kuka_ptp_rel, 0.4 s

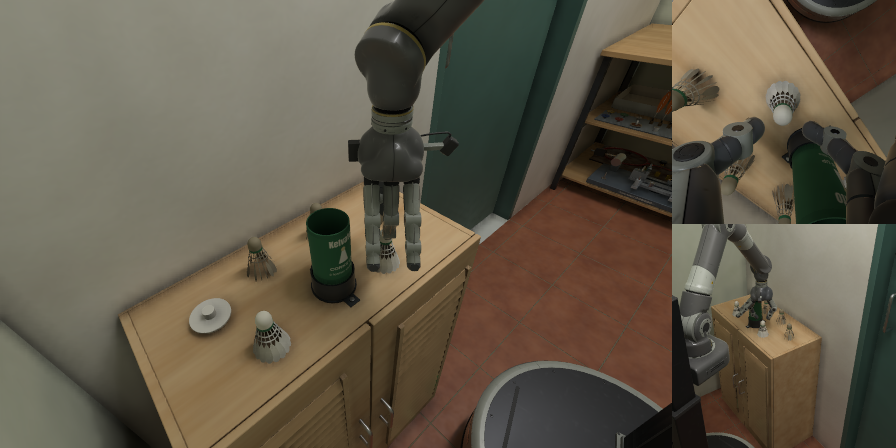R joints -11 30 -3 109 -10 48 -125, 569 80 119, 0 0 -100, -50 87 0, 40, tips 0 -33 176, 30 123 159, 0 30 178, -30 123 159. Torso joints 764. Camera 375 523 515, 43 -63 -65, -85 -53 -6

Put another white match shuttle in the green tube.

PTP_REL {A1 -0.28, A2 3.04, A3 -0.29, A4 0.31, A5 1.78, A6 -3.97, A7 0.62}
GRIP(18.1)
SET_thumb({thumb_x 0.0, thumb_y 2.8, thumb_z -0.5})
SET_index({index_x 0.0, index_y -0.9, index_z 0.4})
SET_middle({middle_x 0.0, middle_y -5.5, middle_z -1.0})
SET_ring({ring_x 0.0, ring_y -0.9, ring_z 0.4})
